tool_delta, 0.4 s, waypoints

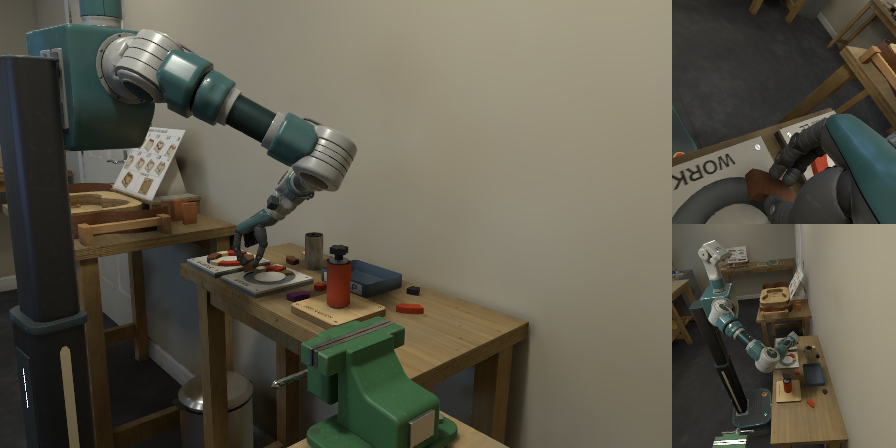R -211 381 1285, -4 100 -1, -97 -4 23, 14, tips 15 32 124, 23 60 124, 6 63 125, -10 43 56, -22 42 51. Camera 432, 0 22 98, 100 -1 0

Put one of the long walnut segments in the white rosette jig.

R499499501482498501486t500508498i500497499m500492496r500500500l501499501
